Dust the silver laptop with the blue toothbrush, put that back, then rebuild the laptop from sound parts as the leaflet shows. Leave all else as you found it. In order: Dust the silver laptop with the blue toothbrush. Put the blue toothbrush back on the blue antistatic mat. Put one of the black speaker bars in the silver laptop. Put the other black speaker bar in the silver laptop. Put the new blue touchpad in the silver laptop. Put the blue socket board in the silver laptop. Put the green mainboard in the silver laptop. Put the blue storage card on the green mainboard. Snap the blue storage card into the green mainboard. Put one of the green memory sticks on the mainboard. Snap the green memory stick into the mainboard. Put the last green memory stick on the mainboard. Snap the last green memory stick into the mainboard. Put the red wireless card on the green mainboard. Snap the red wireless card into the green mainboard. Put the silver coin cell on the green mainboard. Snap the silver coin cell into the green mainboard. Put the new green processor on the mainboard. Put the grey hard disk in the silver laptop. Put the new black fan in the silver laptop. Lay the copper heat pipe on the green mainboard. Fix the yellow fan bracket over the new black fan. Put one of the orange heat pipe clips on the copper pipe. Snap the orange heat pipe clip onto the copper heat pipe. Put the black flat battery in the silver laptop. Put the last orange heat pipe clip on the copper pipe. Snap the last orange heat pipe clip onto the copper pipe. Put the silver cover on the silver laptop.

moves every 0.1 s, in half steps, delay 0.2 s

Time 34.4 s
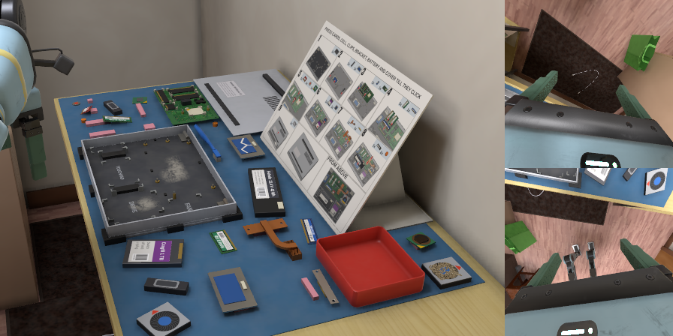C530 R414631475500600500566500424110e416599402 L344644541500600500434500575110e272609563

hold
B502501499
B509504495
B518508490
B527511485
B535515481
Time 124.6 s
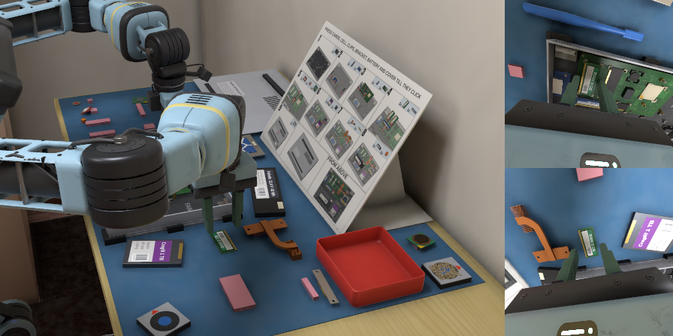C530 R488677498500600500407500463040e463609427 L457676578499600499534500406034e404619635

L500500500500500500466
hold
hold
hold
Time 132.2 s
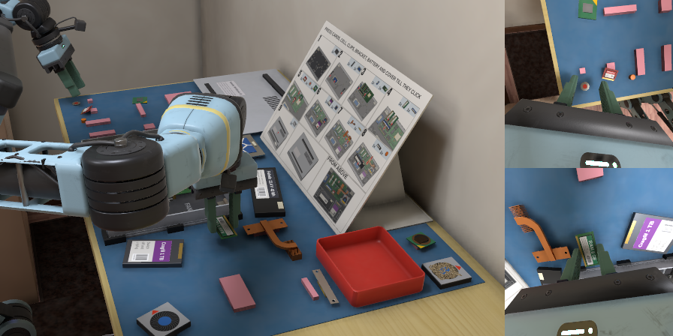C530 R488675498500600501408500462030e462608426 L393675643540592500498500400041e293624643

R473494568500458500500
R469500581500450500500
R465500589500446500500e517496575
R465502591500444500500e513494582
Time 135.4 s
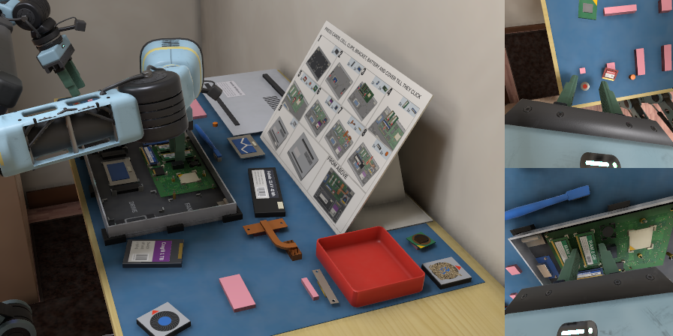C530 R462680568500600501534501406035e462614492 L393675643540592500498500400041e293624643

R500484500498502500500
R500488502
hold
R502500500
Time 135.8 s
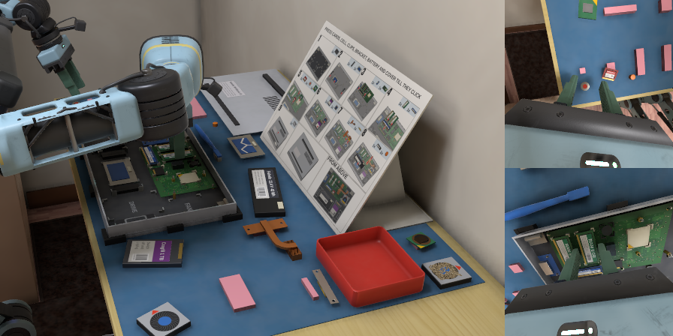C530 R462677568501600501533500406034e462613492 L393675643540592500498500400041e293624643

R502500498500500500466
R500500500
hold
hold
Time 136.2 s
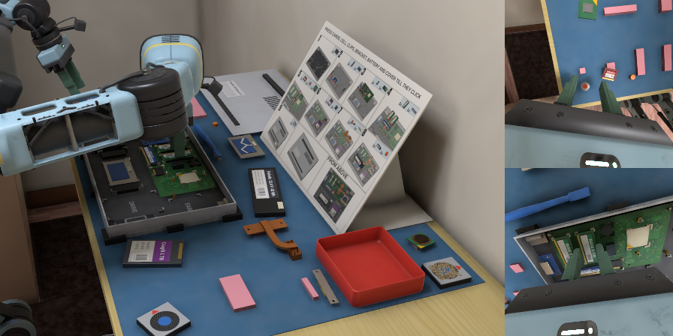C530 R462677568501600501533500406013e462613492 L393675643540592500498500400041e293624643

hold
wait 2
R500508500
R500516500
R500520500
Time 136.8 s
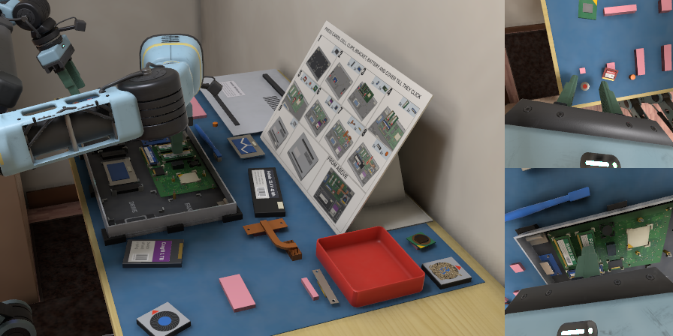C530 R462677569501600501533500406000e462613492 L393675643540592500498500400041e293624643

R500520500
R500526500
R500528500
R500528500
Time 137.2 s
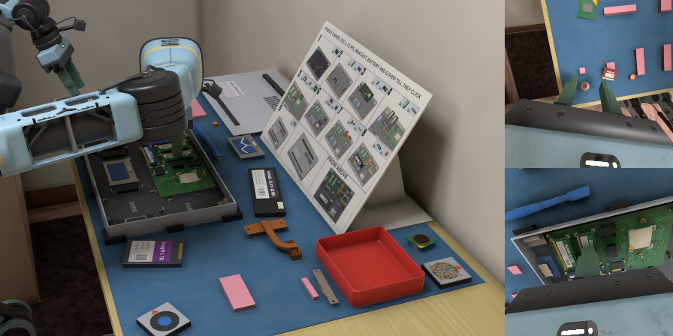C530 R462679569501600501533501406000e462614492 L392675643540592500498501400041e293624643

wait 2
R500516500
R500502498
R500488498
R500478500
R500480500
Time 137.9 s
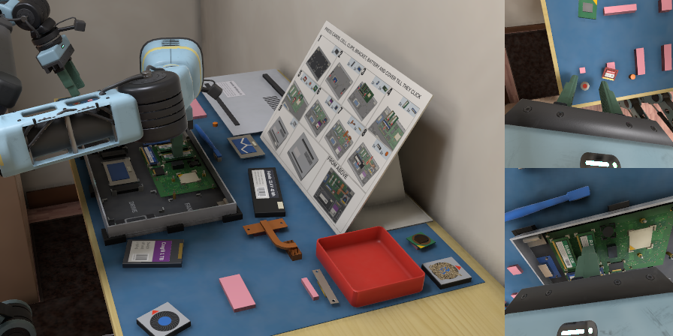C530 R462679569501600501534500406000e462614492 L393675643540592500498500400041e293624643

R500490500
R500486500
R500476500
R500472500
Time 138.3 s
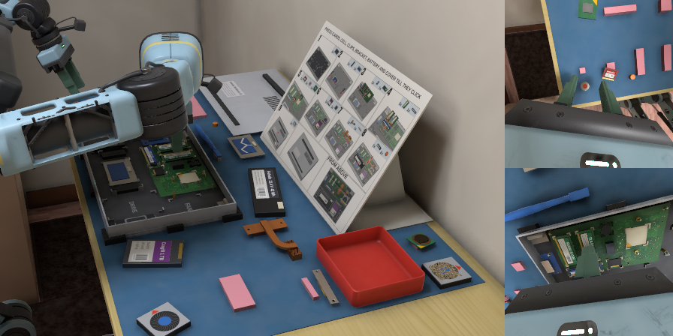C530 R462676568500600501533500406000e462612492 L393675643540592500498500400041e293624643

R500474500
R500484500
R500494500
hold
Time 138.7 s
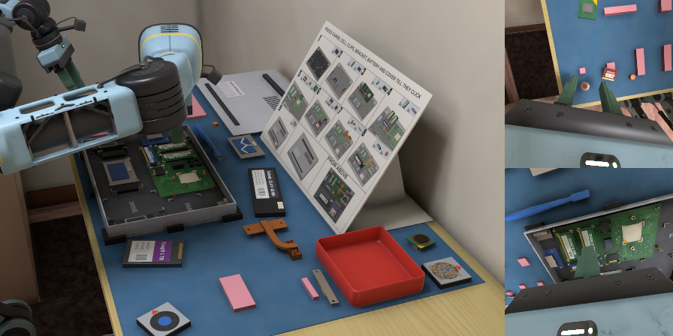C530 R462670568501600501533500406000e462610492 L393675643540592500498500400041e293624643

hold
hold
B499495500
B498486500
B497479500
